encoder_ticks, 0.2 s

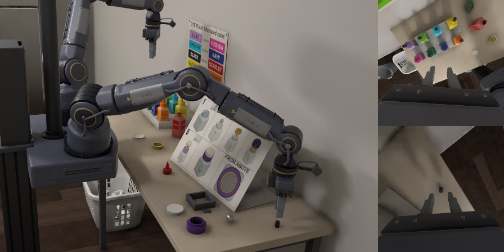R joints 29 59 -25 43 6 67 -11, 533 -580 899, 0 0 -100, -50 -87 0, 34. L joints 24 18 14 77 -24 82 -39, 464 398 1152, 0 -1 -100, -50 -87 1, 30. Torso joints 582. Base. Camera -196 -1507 1582, 39 85 -36, 92 -39 6
2374,2724,1768,2538,2118,2810,1922,34,2325,2256,2203,2922,1778,2981,1605,30,582,0,0,2048

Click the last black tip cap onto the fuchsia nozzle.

2383,2745,1772,2526,2120,2800,1922,34,2325,2256,2203,2921,1777,2981,1605,30,582,0,0,2048
